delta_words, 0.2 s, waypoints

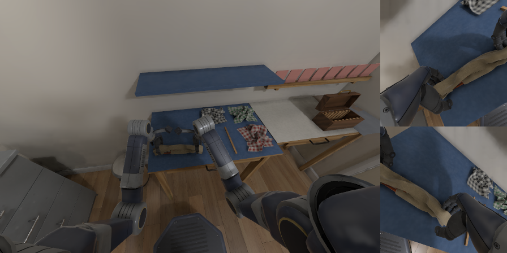R 35 598 368, 2 95 -31, -4 31 95, 46, tips 15 17 124, 21 78 125, 4 78 125, -12 77 122, -28 80 110. L -162 592 357, 10 95 -30, 8 -31 -95, 45, tips 15 -17 124, 21 -77 125, 4 -78 125, -12 -77 122, -28 -80 109. Base. Head -9 49. Camera 1442, 0 75 66, 100 0 0

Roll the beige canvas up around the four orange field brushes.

R right 0 close 1t500501500i500501500m500501500r500500500l500500500 L down 1 away 4 tipaway 1 close 12t500493500i500505500m500508500r500508500l501508500 B500500500 E495502
